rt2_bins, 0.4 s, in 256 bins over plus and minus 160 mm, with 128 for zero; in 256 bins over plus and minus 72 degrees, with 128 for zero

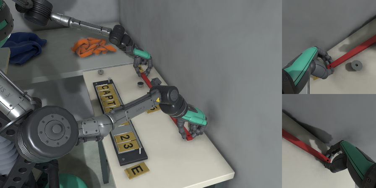R 573 -199 15, 2 0 -100, 100 4 2, 13, tips 15 30 125, 23 58 125, 6 58 126, -10 40 60, -21 39 54. L 557 221 15, 2 0 -100, -100 -4 -2, 13, tips 15 -30 124, 24 -58 125, 6 -59 125, -10 -41 60, -21 -40 54. Camera 228 -741 608, 26 78 -57, 95 -32 0

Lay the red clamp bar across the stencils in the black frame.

0 127 128 142 128 128 128 255 128 128 128 128 128 128 128 128 128 128 129 127 128 129 127 127 128 141 128 128 128 255 128 128 128 128 128 128 128 128 128 128 127 127 128 128 127
